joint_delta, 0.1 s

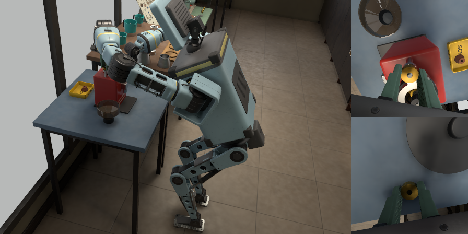R joints 124 46 -105 98 -91 75 -37, 535 -250 776, 0 1 -100, 100 0 0, 26. L joints 142 14 -92 73 107 -98 -58, 566 60 1018, 1 1 -100, 89 -46 0, 26. Torso joints 329. Base. Camera -56 1448 1837, 13 -79 -59, -97 -23 9

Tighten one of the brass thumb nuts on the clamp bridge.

R500499500499500500500474 L487499520494486486225474 B500500500
